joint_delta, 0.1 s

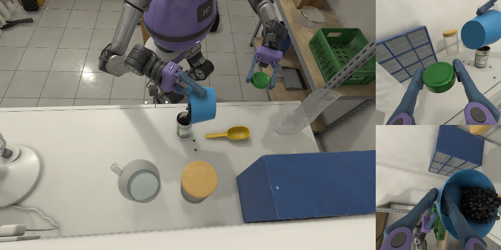R joints 1 45 34 117 -107 53 74, 513 -478 251, 96 24 -14, -13 -5 -99, 3. L joints 65 -11 -57 58 -108 29 -23, 608 -262 201, 37 -91 -21, -93 -38 0, 63. Torso joints 159. Camera 696 -781 742, -26 37 -89, 75 66 5

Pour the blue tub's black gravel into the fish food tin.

R551548461441524545585497 L500501500501499500501491
